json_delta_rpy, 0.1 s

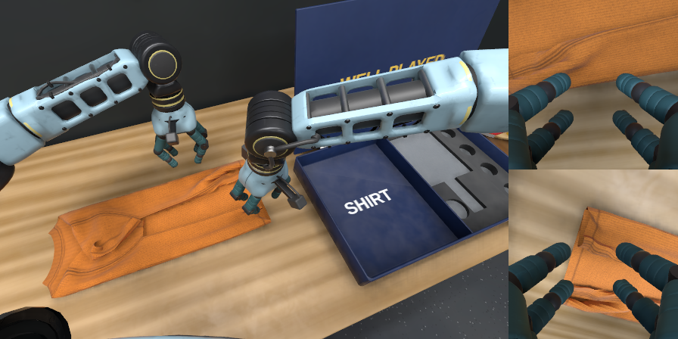R 383 22 908, 10 5 -99, -72 69 -3, 36, tips 19 -26 131, 19 26 131, -19 26 131, -19 -26 131. L 467 200 915, -12 -3 -99, -29 96 1, 36, tips 19 26 131, 19 -26 131, -19 -26 131, -19 26 131. Base. Head 6 54. Camera 126 9 1359, 58 6 -81, 10 -100 0

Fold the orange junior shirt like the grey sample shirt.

{"right": {"position": {"x": 0.1, "y": 0.1, "z": -3.9}, "rotation": {"roll": 0.6, "pitch": -0.3, "yaw": -2.5}}, "left": {"position": {"x": 5.5, "y": -12.7, "z": -5.6}, "rotation": {"roll": 0.6, "pitch": 0.6, "yaw": 0.9}}}
